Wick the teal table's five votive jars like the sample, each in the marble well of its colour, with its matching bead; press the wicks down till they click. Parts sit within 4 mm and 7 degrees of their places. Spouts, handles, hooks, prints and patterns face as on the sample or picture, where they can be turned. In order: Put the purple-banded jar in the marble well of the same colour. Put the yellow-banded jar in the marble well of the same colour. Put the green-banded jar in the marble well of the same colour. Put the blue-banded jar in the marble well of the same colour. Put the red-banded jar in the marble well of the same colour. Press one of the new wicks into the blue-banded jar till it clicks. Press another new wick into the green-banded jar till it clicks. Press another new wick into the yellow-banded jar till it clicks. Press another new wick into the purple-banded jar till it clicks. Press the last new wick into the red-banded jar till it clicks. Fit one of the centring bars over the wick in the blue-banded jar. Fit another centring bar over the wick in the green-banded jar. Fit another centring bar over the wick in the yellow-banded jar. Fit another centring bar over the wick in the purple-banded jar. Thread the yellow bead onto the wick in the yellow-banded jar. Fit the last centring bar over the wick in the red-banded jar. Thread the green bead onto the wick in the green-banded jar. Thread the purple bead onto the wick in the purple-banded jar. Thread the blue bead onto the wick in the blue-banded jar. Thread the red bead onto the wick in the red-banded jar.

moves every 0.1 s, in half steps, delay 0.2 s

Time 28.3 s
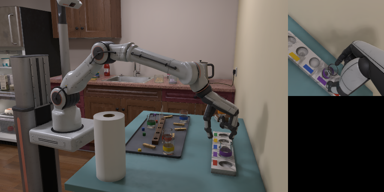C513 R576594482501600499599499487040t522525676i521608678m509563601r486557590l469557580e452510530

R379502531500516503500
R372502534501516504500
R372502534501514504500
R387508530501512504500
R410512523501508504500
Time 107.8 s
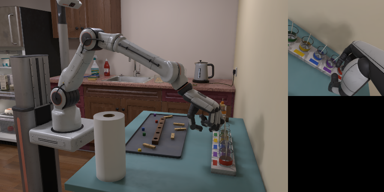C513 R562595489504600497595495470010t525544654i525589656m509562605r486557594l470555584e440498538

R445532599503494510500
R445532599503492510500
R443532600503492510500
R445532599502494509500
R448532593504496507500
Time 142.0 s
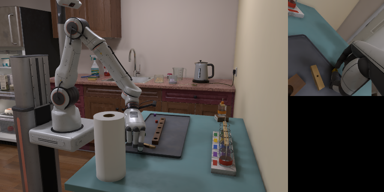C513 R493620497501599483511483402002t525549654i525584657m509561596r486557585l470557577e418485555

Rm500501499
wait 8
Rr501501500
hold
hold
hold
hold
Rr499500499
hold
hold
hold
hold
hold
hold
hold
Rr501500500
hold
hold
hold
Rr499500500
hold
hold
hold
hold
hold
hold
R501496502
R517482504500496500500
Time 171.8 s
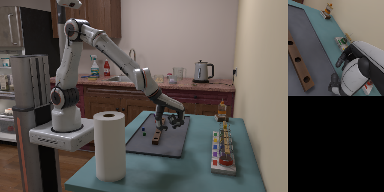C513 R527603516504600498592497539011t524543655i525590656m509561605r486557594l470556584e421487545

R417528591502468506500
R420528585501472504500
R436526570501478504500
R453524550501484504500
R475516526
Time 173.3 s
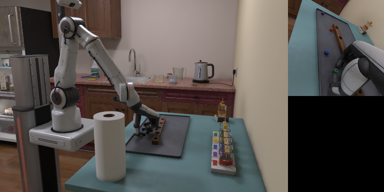C513 R500622545500600499574501568008t524545655i525588657m509561605r486557594l470556584e413484552

Rt500502500i500495500
R499500498t500502500i500495500
Rt500499499i500499499
Rt500502498i500498498m500500498r500500497l500500498
Rt501505497i501496497m500500495r500500496l501500496
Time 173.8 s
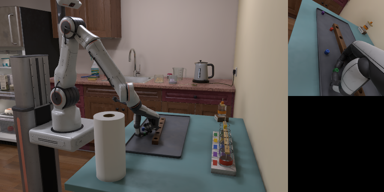C513 R500622545500600499574501567002t524549655i525582657m509562605r486557594l470556584e413484552

Rr500500496
R500494500t501505498i501495498m500500495r500500496l501501496
R510476499500504500500m500500496r500500496l501501496
R529458497500508500500m500500496r500500496
R562448493500516500500t501505499m500500496r500501496l500501497
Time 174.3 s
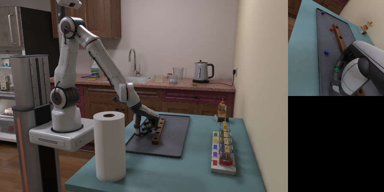C513 R500621545500600499574501567001t524549653i526581655m509562598r486557588l470556579e413484552

R593450490500522500500m500500496r499501496l500501497
R613454486500528500500m500500496r499501496l500501497
R621460485500530500500m500501496r499501497l500501497
R626460485500532497500
R623462485499534496500m500502498r500502498l500501499
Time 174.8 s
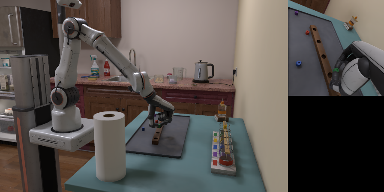C513 R523609543499600499586501552001t524550654i526581656m510562592r486558582l470558574e416485552

R622462487499536496500
R625462487499536496500
R626462485499534496500r499502499
R625462484499534496500
R622462487496534495500
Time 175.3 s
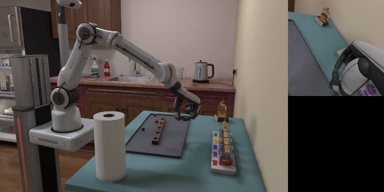C513 R557599539499600500597501522002t524550654i526581656m509564589r486560580l469559572e433491550

R622462487496532495500
R613466486499526496500
R601472486499522496500
R582480489497518497500
R560492491497512497500
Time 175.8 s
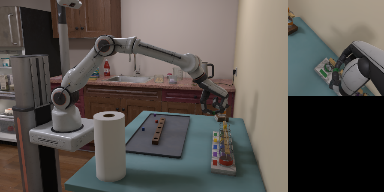C513 R589590536499600500600501495002t524550654i526581656m509564589r485561579l469559572e454505550

R536500493499506496500
hold
hold
R497498500
R499500498499500498500
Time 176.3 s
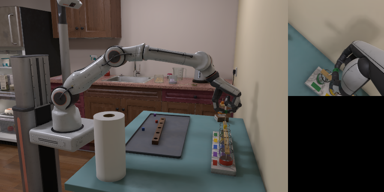C513 R601589534500600499599500487002t524550654i526581656m509564589r485561579l469559572e465518550

R499508498
R496520498
R496526498
R496524498
R497522497
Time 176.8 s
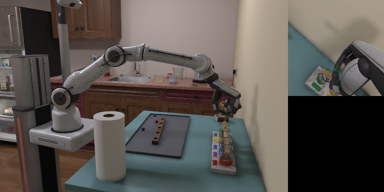C513 R601592534500600499599499487002t524550654i526581656m509564589r485561579l469559572e465518550

R496526498
R497530500
R497530500i501495499
R497522500t500502499i500498499
Rt500499500i500500499
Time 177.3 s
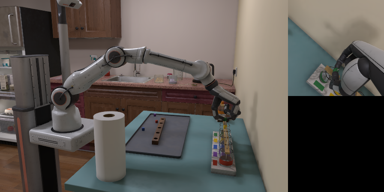C513 R601600534501600499599499487002t524550654i526581656m509564589r485561579l469559572e466519550

Ri500501500
Rt500499500i500502500
R499494498t501498500i500502500
Rt500496500i499503500
R496480498t500495500i499505500m500498507r500499502l500500503
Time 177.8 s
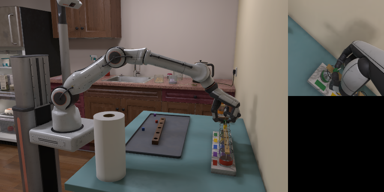C513 R601601534501600499599499487005t524548654i526584656m509564589r485561579l469559572e466519550

R496460498t500497500i499505500m500497510r500497509l501497507
R491442505500502500500m499498511r500498506l500498505
R481442518501504502500m499500508l501498507
R462458542501510502500m500501505r501498505l501499506
R439482564500516503500l502498504
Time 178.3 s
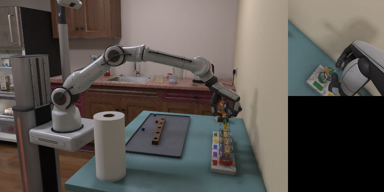C513 R600593535501600499599499486011t524543654i525589656m509561601r486558586l469557578e465517550

R423502583500518503500m500500502r500498504l501500502
R417514591500520503500r500500503l500500501
R415522592500524506500l500500501
R417526593500524506500r500501502
R417524591501524504500m500501501
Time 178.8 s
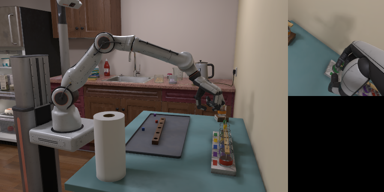C513 R583591555500600500596500471011t525543654i525590656m509561605r486556593l469556584e451502559

R415524592502526506500
R415524592501528507500
R417524591501528507500
R417524591502526506500
R417524588502526506500
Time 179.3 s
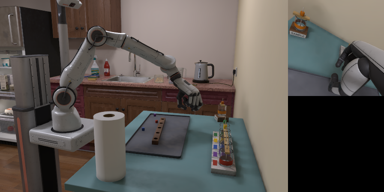C513 R561598580497600502585503448011t525543654i525590656m509562605r486557594l470555585e438494569

R416526589502526506500
R415526592502526506500
R415524592502524506500
R417524591502524506500
R418524589504522505500
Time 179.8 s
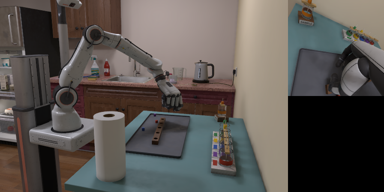C513 R539605604496600505570507429011t525543654i525590656m509562605r486557594l470555585e432492578

R418524589504520505500
R427526577504516505500
R444526558501512504500
R467520533501506504500
hold
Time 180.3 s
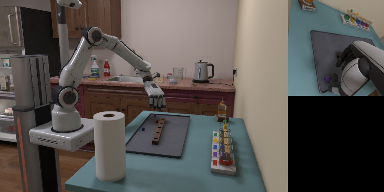C513 R519611627496600508556509417011t525543654i525590656m509562605r486557594l470555585e429493588

R496502501
hold
hold
R501510502
R507526505
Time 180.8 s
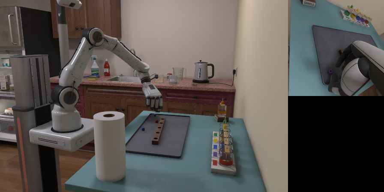C513 R516613630494599508554510416011t525543654i525590656m509562605r486557594l470555585e429494591

R507538505
R504538502502502499500
R499526498t500505500i501496500
hold
Ri500496500
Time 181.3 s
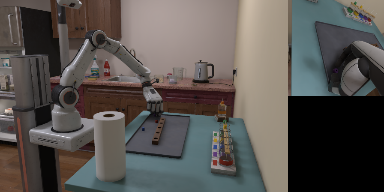C513 R517621631494599509553511416011t525543654i525590656m509562605r486557594l470555585e432497593

Rt500502500i500496500
Rt500502500i500496500
Rt500502500i501496500
Rt500499500i499500500
Rt500501499i500499499m500500499r500500499l500500499
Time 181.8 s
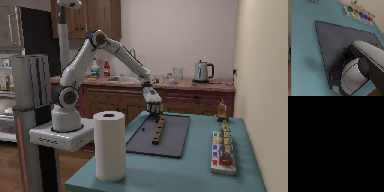C513 R517622631494599509553511416003t525549654i525584656m509562605r486557594l470555585e432497594

Rt500503498i500497498m500499495r500500496l501500496
Rt501505498i501495498l501501496
R502486493m500500495r500500496l501501496
R506468482500498500500t501505499i501495499m500500495r500500496l501501496
R518456456500496500500r500500496
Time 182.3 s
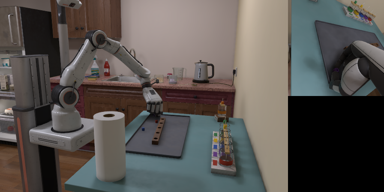C513 R517622631494599509553511416001t524550654i526582656m509561601r486557590l470556581e432497594

R532456423500494500500t501505498m500500496r499501496l500501497
R540464401500494500500t501506498i501495497m500500496r499501496l500501497
R545470392499494498500m500500496r500501496l500501497
R547474388497492500500m500501496r500501497l500501497
R548476389499492498500
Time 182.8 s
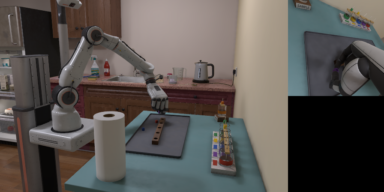C513 R525611613494599509557511419000t525550654i526582656m509561594r486557584l470558575e430493585

R547478388497492497500m500502498r499502498l500501498
R547478388497492497500
R547478388497492497500
R548478386497492497500m500501499r500502499
R548478386497492497500
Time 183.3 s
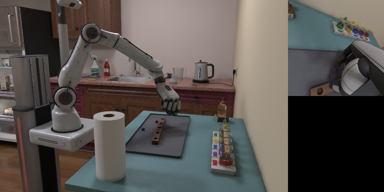C513 R538606583493599508564510424001t524550654i526582656m509564590r486559580l469559572e430490573

R548476386497490497500
R547476388497490497500
R548476386497492497500
R548478386497492497500
R548478386497490497500
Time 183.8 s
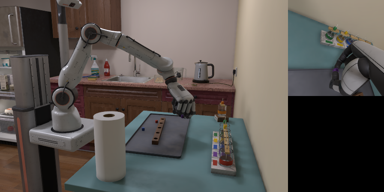C513 R553599549493600506571509430001t524550654i526582656m509565589r486561579l469559572e435491562

R547476388497490497500
R547476388497492497500
R548476386497492497500
R547476385499492496500
R548476386499492496500
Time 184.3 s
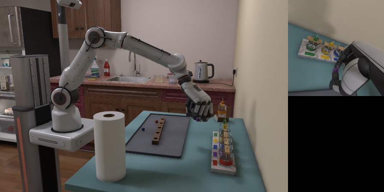C513 R565594522493600504576508436001t524550654i526582656m509565589r486561579l469559572e442496554

R548478389497494497500
R545480392497494497500
R545480395499494496500
R536486412499494496500
R527498436
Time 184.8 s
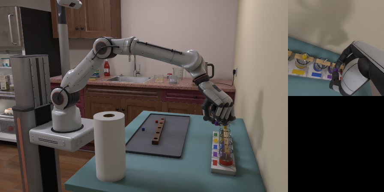C513 R578589491494600503581507441001t524550654i526582656m509565589r486561579l469559572e454508541

R514504467
R505502491
hold
hold
hold
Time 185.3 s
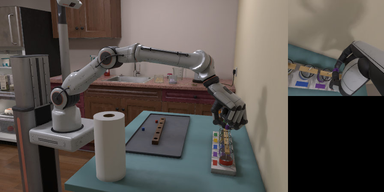C513 R583588479495600503582506443001t524550654i526582656m509565589r486561579l469559572e461518533

hold
R497512500
R496526498
R496532498
R497524500
R497524500
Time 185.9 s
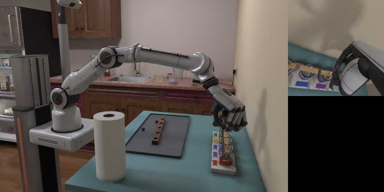C513 R583591479495600502582505443001t524550654i526582656m509565589r486561579l469559572e461518533

R497528500
R497532500
R498528501t501504499i500496499
R498516501t500501500i500499500
Rt500499500i500501500
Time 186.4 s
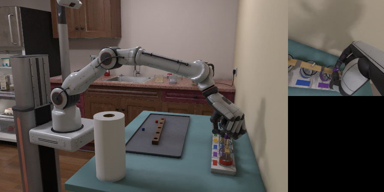C513 R583599479495600502582505443001t524550654i526582656m509565589r486561579l469559572e461519533

R497498500t500499500
Rt500498500i500502500
R497496500t500498500i500503500
R497490500t500495501i499506500m500499502r500499502l500499502
R497470500t500496500m500499508r500496505
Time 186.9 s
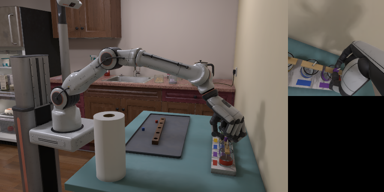C513 R583601479495600502582505443005t524548654i526584656m509565589r486561579l469559572e461520533

R496450501m500499508r500497509l501497507
R485440513500504500500m500500509r500499506l501498505
R469448529500508500500m500499507r500500503l502497505
R449470548500512500500m500500503r500500503l501498504
R433494564500516500500m499500503
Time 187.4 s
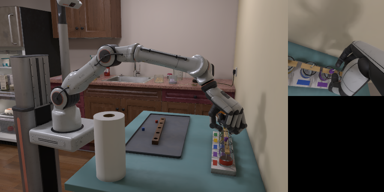C513 R581591481496600503581505441011t524544654i525590656m509563600r486558588l469556579e459516534

R424510574498522501500r500500503l500500502
R414518585498526501500m500500503r500500503l500501502
R408524590498528501500m500499502r500500503
R406526590498530501500l500501502
R406528590498532501500
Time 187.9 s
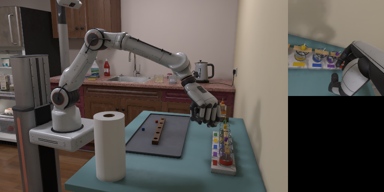C513 R562592500498600503568503427011t524544654i525590657m509562604r486557593l470555583e443498546

R407528591500534503500
R407528591500534503500
R408528590500534503500
R406528590498534504500
R406526590498534504500
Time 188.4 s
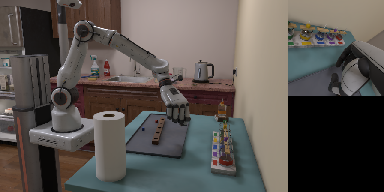C513 R538599525501600502543501410011t524544654i525590657m509562605r486557594l469556585e427488558

R408526590501532504500
R408528590501530504500
R407528591501528504500
R407528588501526504500
R418528579501522504500
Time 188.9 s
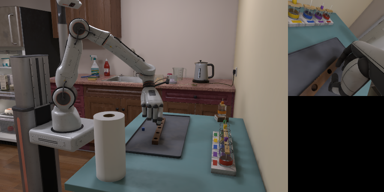C513 R513607549501600500514500401011t524544654i525590657m509562605r486557594l469556585e418485565

R436528561503516503500
R460522539503510503500
hold
R495502504
hold
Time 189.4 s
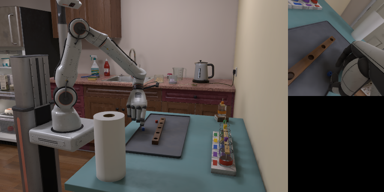C513 R496613565501600499499499400011t524544654i525590657m509561605r486557594l469556585e415485569

hold
R504518499
R510534499
R507542499
R502534499t500502500i500497500
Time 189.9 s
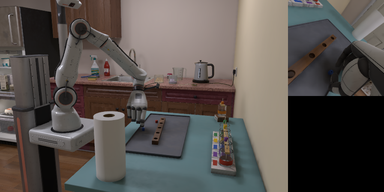C513 R497616565500600500499500400011t524544654i525590657m509562605r486557594l469556585e417485570

R496520498t500505500i500495500
Ri500495500
Ri500495500
Rt500502500i501495500
Rt500502500i501495500
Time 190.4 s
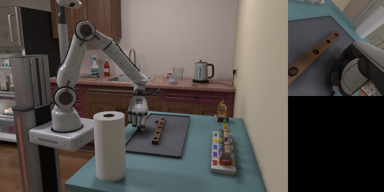C513 R498622565500600500499500400004t524548654i525586657m509561605r486557594l469556585e422487572

Rt500503500i501495500
Rt500500499i500499499
Rt500502499i500497498m500501498r500500497l501500498
Rt501504498i501495497m500500495r500500496l501501496
R502496496r500500496
